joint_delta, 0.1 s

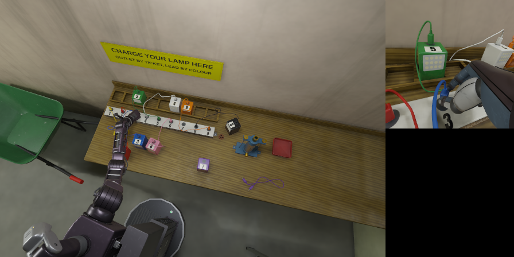R joints 27 22 66 59 -41 -41 74, 356 -686 67, 43 -34 -83, -49 -87 10, 3, tips 14 27 104, 14 48 106, 6 38 53, -9 36 47, -18 35 43. Torso joints 814. Base. Camera -281 -251 1387, 16 -34 -93, -92 -38 -1

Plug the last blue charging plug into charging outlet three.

R499500500480478518523497t503520492i504479491m500500500r500500500l500500500 B500500500
